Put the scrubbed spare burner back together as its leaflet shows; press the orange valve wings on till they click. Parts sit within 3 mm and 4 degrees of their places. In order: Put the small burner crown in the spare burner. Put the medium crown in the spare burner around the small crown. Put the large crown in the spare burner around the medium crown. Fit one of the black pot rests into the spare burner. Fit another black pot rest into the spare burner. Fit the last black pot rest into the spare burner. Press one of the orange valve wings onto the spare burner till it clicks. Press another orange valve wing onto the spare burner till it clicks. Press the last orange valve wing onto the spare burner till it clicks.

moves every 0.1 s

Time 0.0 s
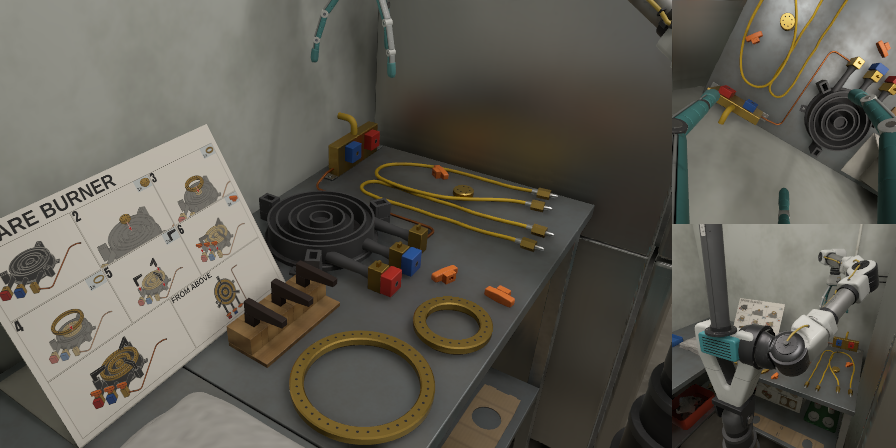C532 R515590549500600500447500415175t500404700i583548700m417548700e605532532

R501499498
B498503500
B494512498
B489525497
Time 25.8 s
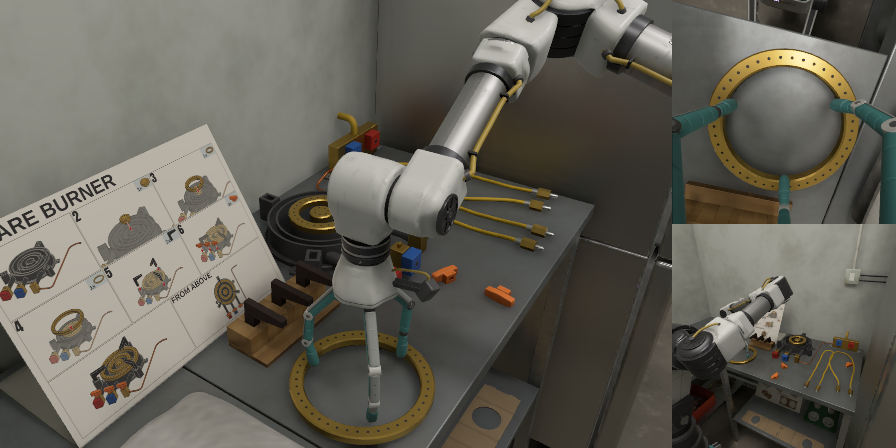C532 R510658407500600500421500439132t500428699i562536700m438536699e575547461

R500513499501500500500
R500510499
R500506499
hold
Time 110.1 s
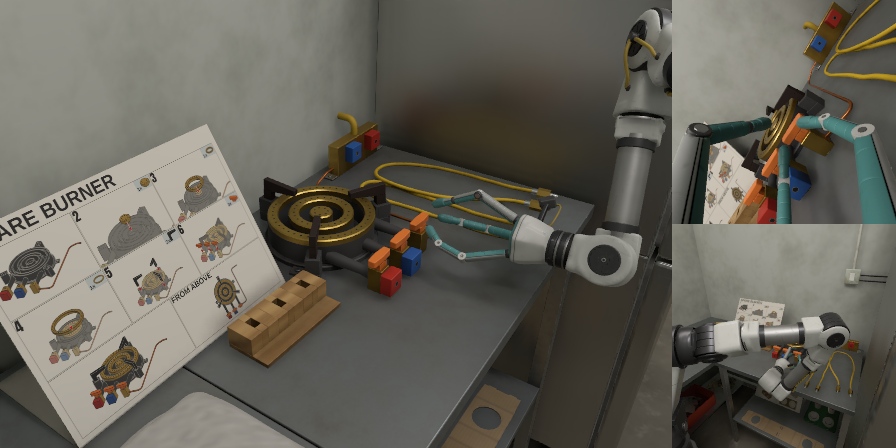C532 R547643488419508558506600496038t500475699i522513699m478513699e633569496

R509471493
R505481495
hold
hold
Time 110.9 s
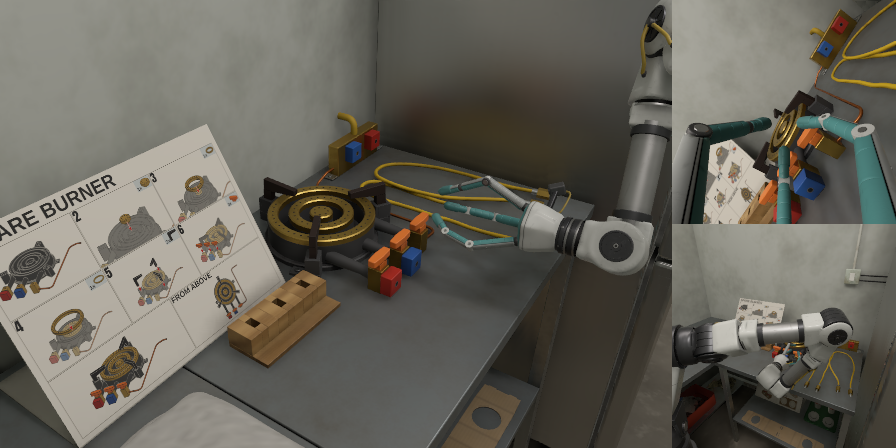C532 R549637487419507558506600496038t500475699i522513699m478513699e638563495

hold
hold
hold
hold
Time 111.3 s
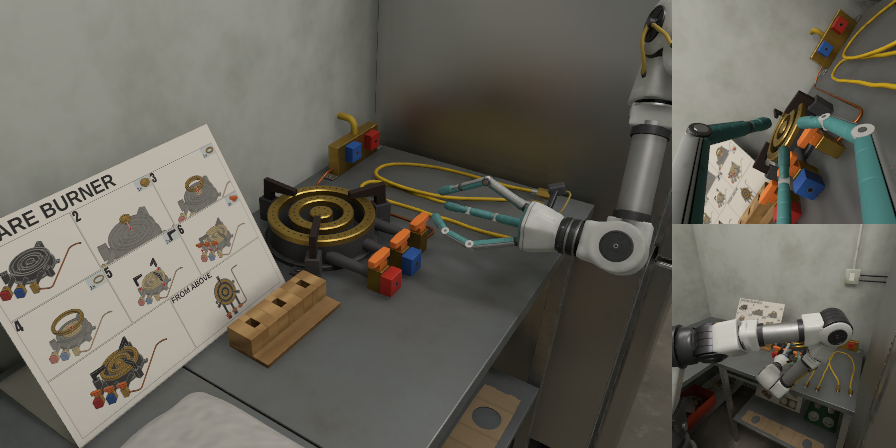C532 R549637487419507558506600496038t500475699i522513699m478513699e638563495

done
